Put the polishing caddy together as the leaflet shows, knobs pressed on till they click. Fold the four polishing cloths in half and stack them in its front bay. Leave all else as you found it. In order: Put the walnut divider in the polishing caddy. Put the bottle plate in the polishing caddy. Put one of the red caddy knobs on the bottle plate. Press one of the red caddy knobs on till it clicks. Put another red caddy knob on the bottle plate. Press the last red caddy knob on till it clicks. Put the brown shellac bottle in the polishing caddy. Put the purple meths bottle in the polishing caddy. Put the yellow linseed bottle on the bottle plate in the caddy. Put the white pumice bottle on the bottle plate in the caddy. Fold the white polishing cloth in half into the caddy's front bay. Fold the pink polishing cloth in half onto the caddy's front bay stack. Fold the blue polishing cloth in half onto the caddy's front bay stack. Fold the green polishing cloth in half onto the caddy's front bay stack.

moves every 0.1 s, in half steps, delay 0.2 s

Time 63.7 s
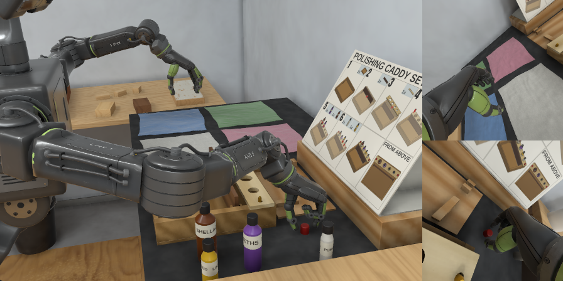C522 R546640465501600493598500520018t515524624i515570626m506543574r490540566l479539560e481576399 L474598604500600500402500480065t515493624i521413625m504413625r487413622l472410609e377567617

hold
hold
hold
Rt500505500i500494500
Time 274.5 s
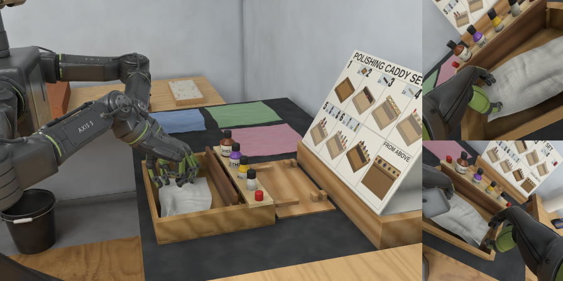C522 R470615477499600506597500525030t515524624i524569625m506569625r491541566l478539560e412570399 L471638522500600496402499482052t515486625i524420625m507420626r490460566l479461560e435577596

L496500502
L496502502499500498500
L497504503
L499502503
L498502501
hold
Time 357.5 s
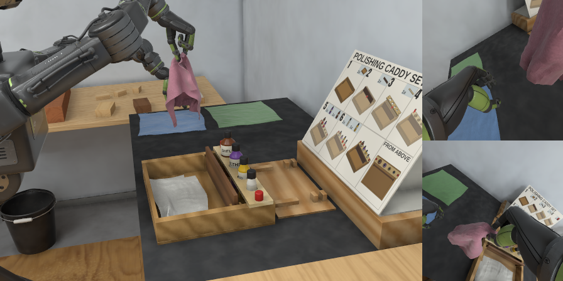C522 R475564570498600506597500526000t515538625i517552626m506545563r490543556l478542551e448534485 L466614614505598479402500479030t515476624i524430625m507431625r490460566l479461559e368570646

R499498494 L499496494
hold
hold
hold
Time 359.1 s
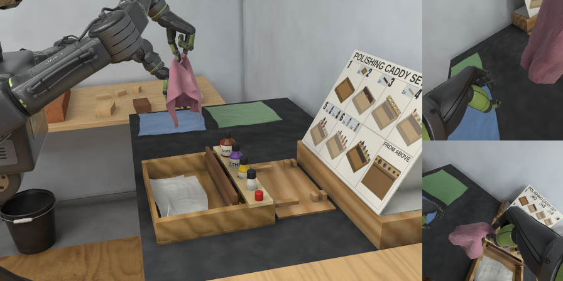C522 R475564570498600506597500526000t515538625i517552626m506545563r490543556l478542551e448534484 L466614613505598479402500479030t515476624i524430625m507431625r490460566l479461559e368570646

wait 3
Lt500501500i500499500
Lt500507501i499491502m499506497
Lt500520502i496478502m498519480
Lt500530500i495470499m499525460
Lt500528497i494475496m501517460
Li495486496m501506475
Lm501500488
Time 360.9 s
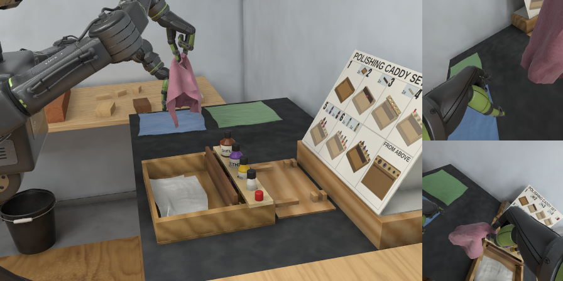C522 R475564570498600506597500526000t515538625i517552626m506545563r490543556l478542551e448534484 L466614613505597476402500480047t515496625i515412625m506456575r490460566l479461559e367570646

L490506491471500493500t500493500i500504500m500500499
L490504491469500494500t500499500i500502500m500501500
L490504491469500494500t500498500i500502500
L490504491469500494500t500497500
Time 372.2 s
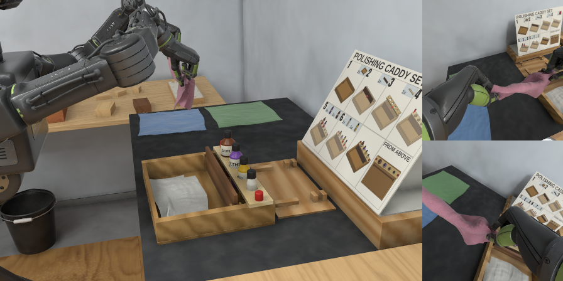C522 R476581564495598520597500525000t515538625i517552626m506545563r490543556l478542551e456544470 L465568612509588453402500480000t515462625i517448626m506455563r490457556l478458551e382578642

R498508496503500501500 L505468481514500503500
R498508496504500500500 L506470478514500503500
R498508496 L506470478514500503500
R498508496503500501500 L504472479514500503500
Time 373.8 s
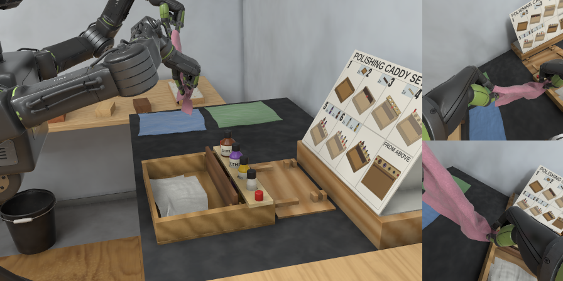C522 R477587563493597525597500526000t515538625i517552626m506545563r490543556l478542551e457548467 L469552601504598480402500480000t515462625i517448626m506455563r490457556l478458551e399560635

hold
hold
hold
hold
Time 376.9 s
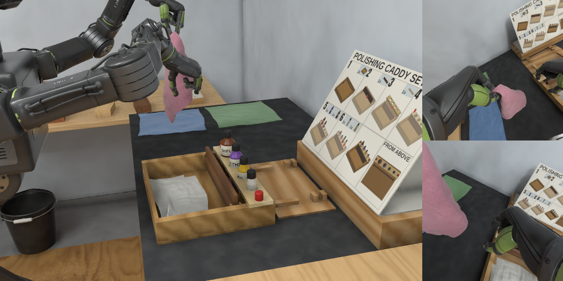C522 R477587561491594533597500526029t515516625i515577626m506544574r490540566l478539560e459551460 L469552601504598479402500480000t515462625i517448626m506455563r490457556l478458551e399560635

R502498475524500505500
R503498477522500506500
R502498480518500506500
R502498484512500503500
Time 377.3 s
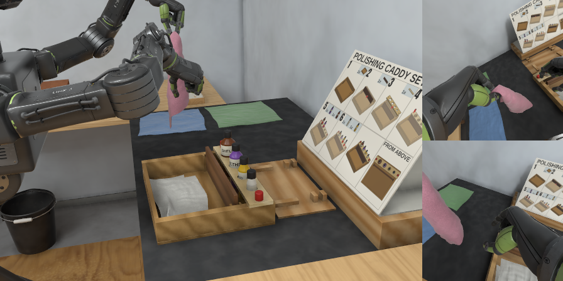C522 R478587557488587547597500526029t515516625i515577626m506544574r490540566l478539560e459557450 L469552601504598479402500480000t515462625i517448626m506455563r490457556l478458551e399560635

R500498489510500502500
R499498494507500501500
hold
hold
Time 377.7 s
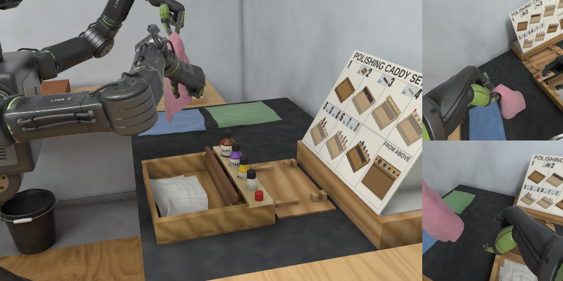C522 R478587555485582555597500526029t515516625i515577626m506544574r490540566l478539560e459561445 L469552601504598479402500480000t515462625i517448626m506455563r490457556l478458551e398560635

hold
R498498496
hold
hold
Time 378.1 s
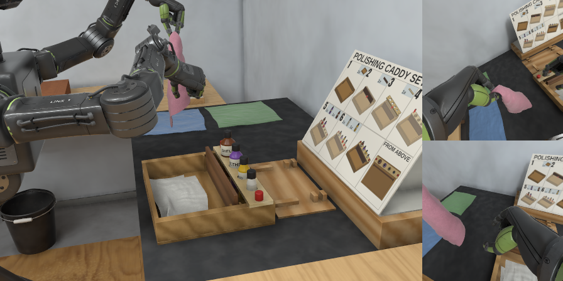C522 R478587555485582556597500526029t515516625i515577626m506544574r490540566l478539560e459561445 L469552601504598479402500480000t515462625i517448626m506455563r490457556l478458551e398560635

hold
hold
hold
hold
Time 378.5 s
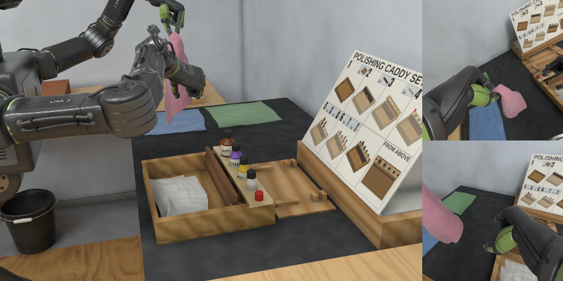C522 R478587555485582556597500526029t515516625i515577626m506544574r490540566l478539560e459561445 L469552601504598480402500480000t515462625i517448626m506455563r490457556l478458551e398560635

hold
hold
hold
hold
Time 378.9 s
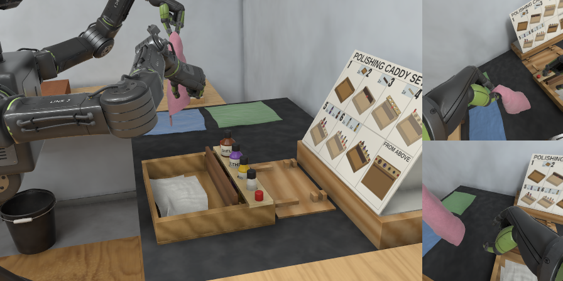C522 R478587555485582556597500526029t515516625i515577626m506544574r490540566l478539560e459561445 L469552601504598480402500480000t515462625i517448626m506455563r490457556l478458551e399560635

hold
hold
hold
hold
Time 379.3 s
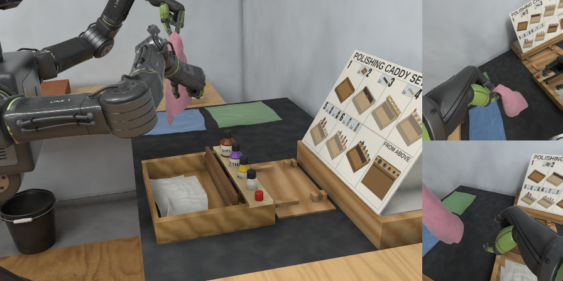C522 R478587555485582556597500526029t515516625i515577626m506544574r490540566l478539560e459561445 L469552601504598480402500480000t515462625i517448626m506455563r490457556l478458551e399560635

hold
hold
hold
hold
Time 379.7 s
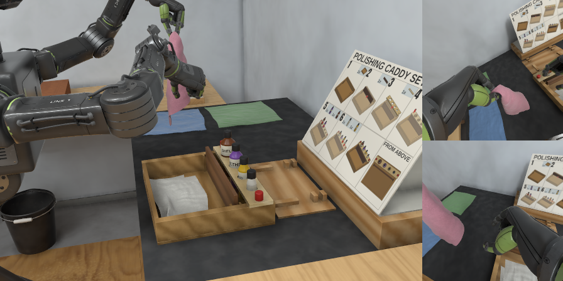C522 R478587555485582556597500526029t515516625i515577626m506544574r490540566l478539560e459561445 L469552601504598480402500480000t515462625i517448626m506455563r490457556l478458551e399560635

hold
hold
hold
hold
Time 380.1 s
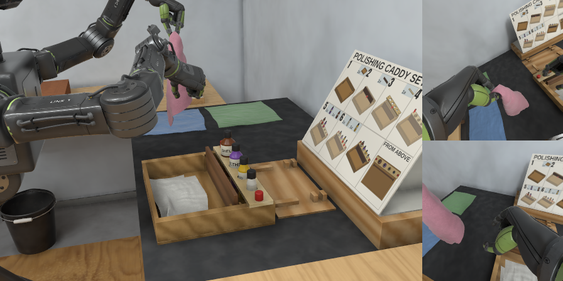C522 R478587555485582556597500526029t515516625i515577626m506544574r490540566l478539560e459561445 L469552601504598480402500480000t515462625i517448626m506455563r490457556l478458551e399560635

hold
hold
hold
hold
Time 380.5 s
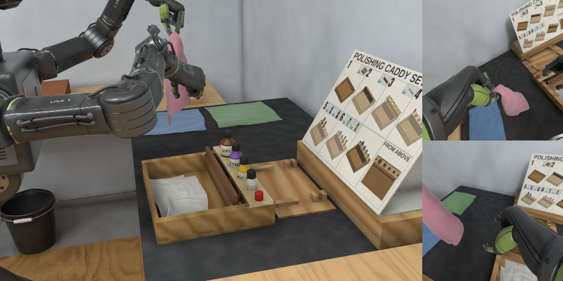C522 R478587555485582556597500526029t515516625i515577626m506544574r490540566l478539560e459561445 L469552601504598480402500480000t515462625i517448626m506455563r490457556l478458551e398560635

hold
hold
hold
hold
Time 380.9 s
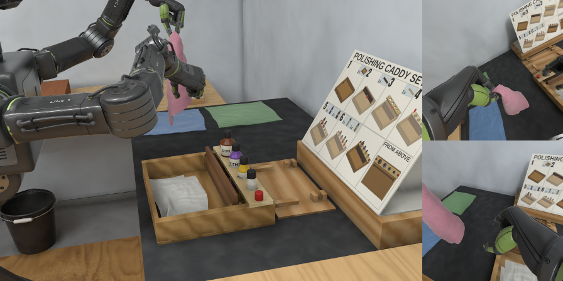C522 R478587555485582556597500526029t515516625i515577626m506544574r490540566l478539560e459561445 L469552601504598480402500480000t515462625i517448626m506455563r490457556l478458551e398560635

hold
hold
hold
hold
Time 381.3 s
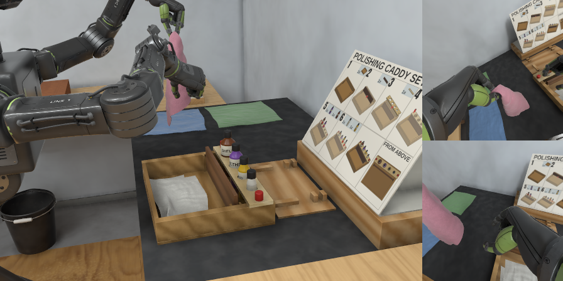C522 R478587555485582556597500526029t515516625i515577626m506544574r490540566l478539560e459561445 L469552601504598480402500480000t515462625i517448626m506455563r490457556l478458551e398560635

hold
hold
hold
hold
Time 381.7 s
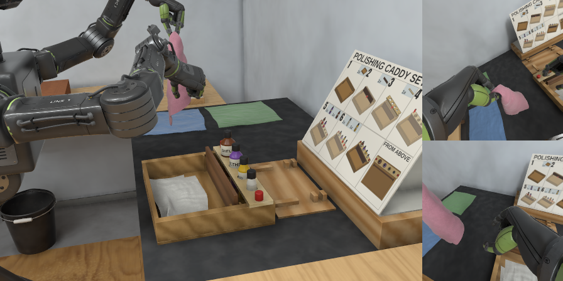C522 R478587555485582556597500526029t515516625i515577626m506544574r490540566l478539560e459561445 L469552601504598480402500480000t515462625i517448626m506455563r490457556l478458551e398560635

hold
hold
hold
hold
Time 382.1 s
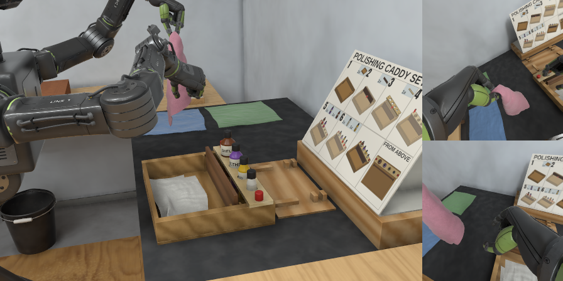C522 R478587555485582556597500526029t515516625i515577626m506544574r490540566l478539560e459561445 L469552601504598480402500480000t515462625i517448626m506455563r490457556l478458551e398560635

hold
R497498499502502499500 L498498496502492499500
R497500499 L498498496504486498500e493492503
R497502497504502500500 L496498495504482498500
R497500497 L496498495504480498500e494482501
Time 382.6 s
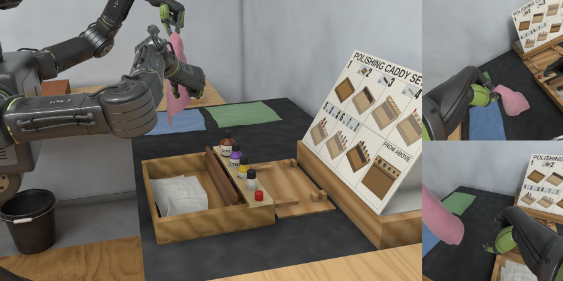C522 R478587555486581556597500525029t515516625i515577626m506544574r490540566l478539560e459561445 L469553601506598481403501475000t515462625i517448626m506455563r490457556l478458551e398559635

R495500498504500500500 L495498493504478498500e492480501
R496500500505502502500 L495498493504476498500e490478502
R496500500507502501500 L496498495504476498500e493474499
R496502500506502499500 L496498495502474499500e493476499
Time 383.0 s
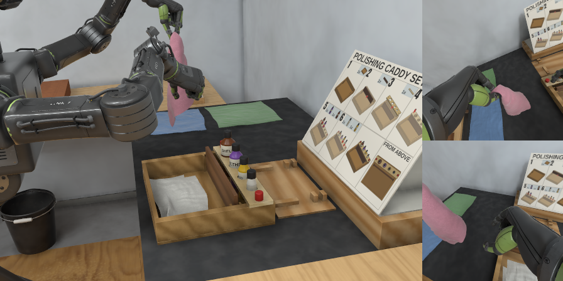C522 R478588555485579559597500524029t515516625i515577626m506544574r490540566l478539560e459562444 L468553600509598485409502459000t515462625i517448626m506455563r490457556l478458551e396555635

R495502498504502500500 L495498493502474499500e496472495
R495502498504502500500 L497498493504474498500e498472494
R495502498507502501500 L496498495504472498500e499470492
R496502500507502501500 L495498493504470498500e501472491
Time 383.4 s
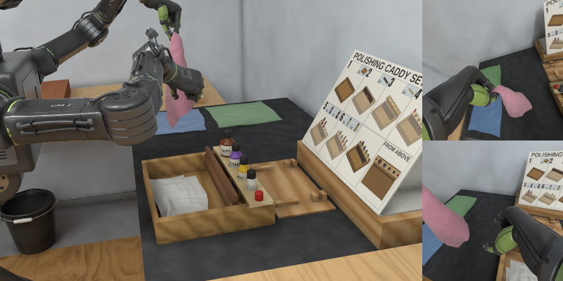C522 R477588556486577562597499523029t515516625i515577626m506544574r490540566l478539560e459564443 L468553600513598489418504442000t514462625i517448626m506455563r490457556l478458551e395549635

R496502500506502499500 L497498493502468499500e503470488
R496502500504502500500 L497498493502468499500e504468485
R495502498505502502500 L495498493502468499500e504464483
R493502499507502501500 L495498493502468499500e506466482
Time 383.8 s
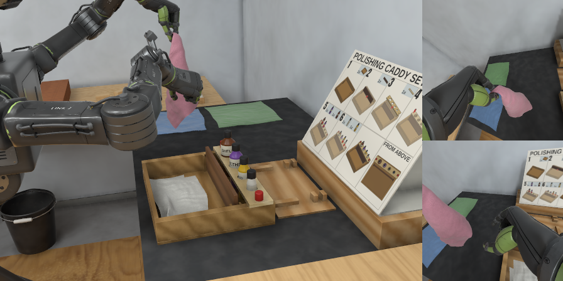C522 R476589556486574566598499521029t515516625i515577626m506544574r490540566l478539560e459566443 L468553600516598493434506425000t514462625i517448626m506455563r490457556l478458551e395543632

R493502499507504501500 L496498495502468499500e508466479
R494502501507504501500 L497500493500466500500e510468478
R496502500506502499500 L497500493499466498500e509468476
R496502500506502499500 L497500493499466498500e509468475
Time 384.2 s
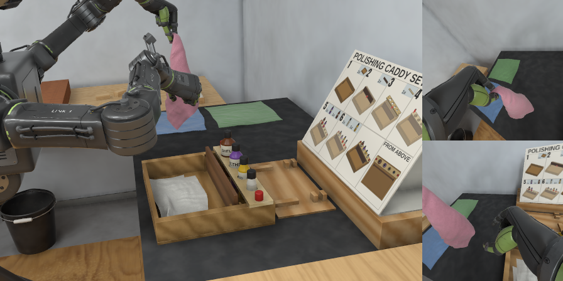C522 R475590557487570570598499519029t515516625i515577626m506544574r490540566l478539560e459569442 L467554599518598498454506411000t514462625i517448626m506455563r490457556l478458551e396535628

R494504501507502501500 L496500495498466501500e507464471
R494502501509502501500 L496498495498464501500e506460469
R494502501509502501500 L496498495497464499500e506460467
R494502501507502501500 L495498493497466499500e505462465
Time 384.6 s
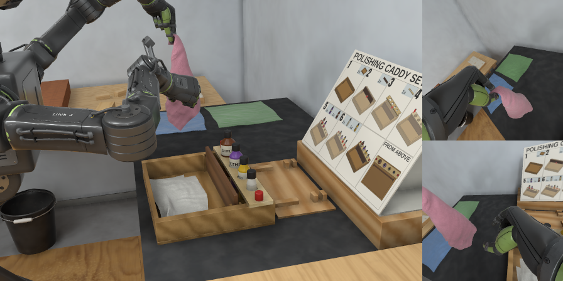C522 R474591557488566574598499517029t515516625i515577626m506544574r490540566l478539560e458572441 L467554598518598502479505402000t514462625i517448626m506455563r490457556l478458551e398528622

R494504501507504501500 L496498495496466500500e504464463
R494502501507504501500 L496498495496464500500e506468463
R494504501507502501500 L496498495496464500500e507472465
R494504501507502501500 L496498495496466500500e507474466
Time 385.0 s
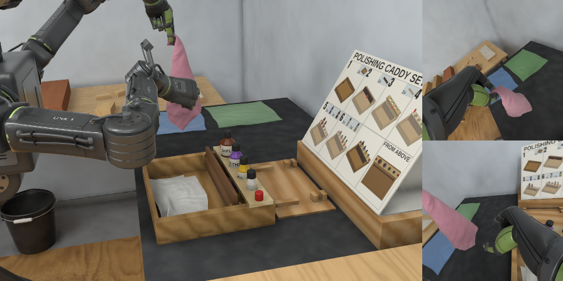C522 R473591558489562577599499515029t515516625i515577626m506544574r490540566l478539560e458575441 L467554598518598503505502400000t514462625i517448626m506455563r490457556l478458551e398520615

R496502500506502499500 L496498495495466498500e506478469
R494502501506502499500 L496500495493466494500e506484473
R494504501507504501500 L496500495495466493500e507486475
R494504501507504501500 L496498495495468493500e507488475
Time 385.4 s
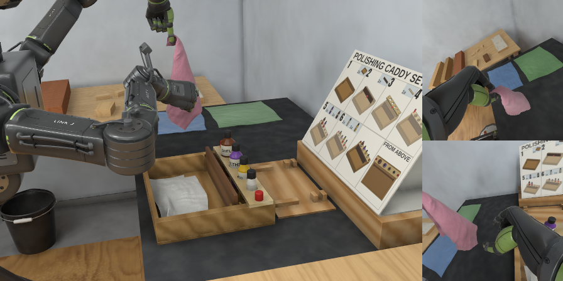C522 R473592558489558581599499514029t515516625i515577626m506544574r490540566l478539560e458578440 L466555597519598504531498405000t514462625i517448626m506455563r490457556l478458551e400515608

R494502501507502501500 L496498495494468496500e506490478
R494502501507502501500 L496500495494468496500e506492478
R494502502506502499500 L497500497493470494500
R494504502506502499500 L495500498493470494500e504494485
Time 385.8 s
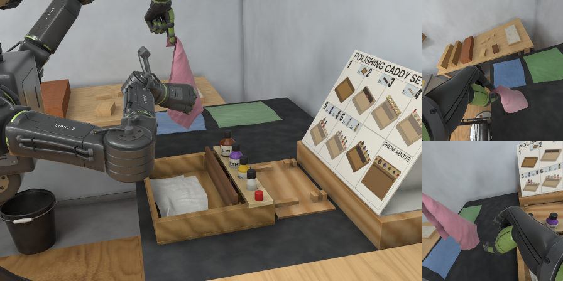C522 R472593559491554584599499511029t515516625i515577626m506544574r490540566l478539560e457582440 L466555596521598505553493415000t513462625i517448626m506455563r490457556l478458551e401512603

R494502502506502499500 L495500498494470496500
R494502501507502501500 L496498495494470496500e506494482
R494502501505502502500 L496500495494472496500
R496502500504502500500 L496498495493474494500e503496488
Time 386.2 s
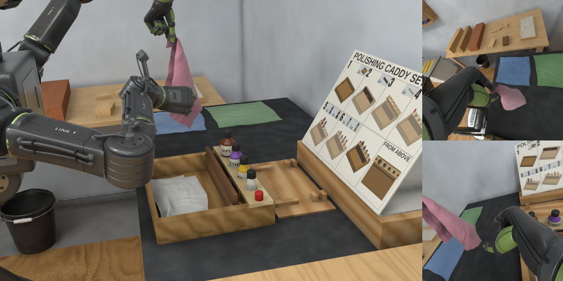C522 R471594559492550586599499510029t515516625i515577626m506544574r490540566l478539560e456585440 L466556596523597505570487430000t513462625i517448626m506455563r490457556l478458551e402511600

R494502501504502500500 L495500498494474496500
R494502501506502499500 L495498498495476498500e505498487
R494502501505502502500 L497500497493476499500
R496502500505502502500 L497498497493478499500e505496487
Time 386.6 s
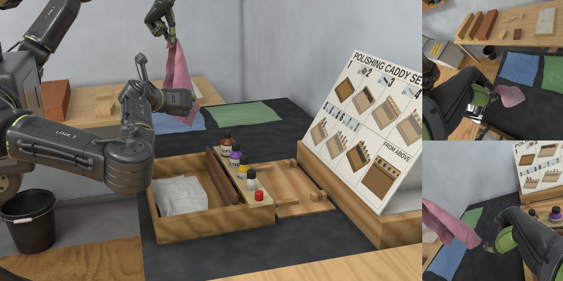C522 R470594560493546588600499508029t515516625i515577626m506544574r490540566l478539560e456588440 L465556595525597506582482445000t513462625i517448626m506455563r490457556l478458551e402511598

R496500502504502500500 L497500499495478498500
R496500502504502500500 L497498497495480498500e504498489
R496502500504502500500 L497500497496482500500
R496500500 L497498497496484500500
